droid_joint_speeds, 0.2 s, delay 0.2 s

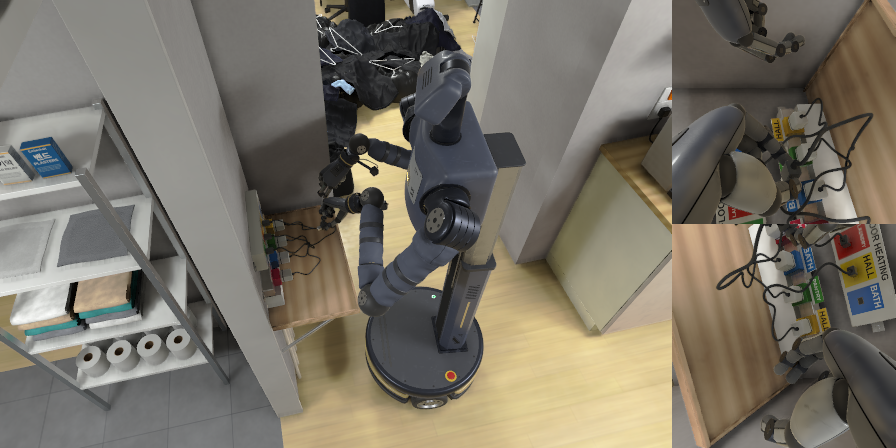R joints -22 12 12 140 28 -78 -47, 365 -268 165, 25 -27 -93, 73 68 -1, 42, tips 15 18 124, 24 76 126, 6 75 125, -10 40 66, -21 39 60. L joints 34 8 -83 120 -14 -91 9, 387 -82 199, 60 29 -75, -46 89 -2, 5, tips 14 -33 124, 16 -60 125, 7 -45 62, -11 -43 56, -22 -42 51. Torso joints 846. Base. Camera 331 887 1385, 1 -63 -78, -100 5 -6

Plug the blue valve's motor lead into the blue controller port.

[0.00, 0.00, 0.00, 0.00, 0.00, 0.00, 0.00, 0.56, 0.000, 0.000, 0.000, 0.000, 0.000, 0.000, 0.000, 0.000, 0.000, 0.000, 0.000, 0.000, 0.000, 0.000, 0.000, 0.38, -0.12, 0.29, -0.57, 0.66, 0.66, -0.44, 1.00, 0.001, -0.017, -0.006, 0.002, 0.020, -0.005, 0.000, 0.000, 0.000, 0.000, 0.000, 0.000, 0.000, 0.000, 0.000, 0.000, 0.000, 0.000, 0.00]
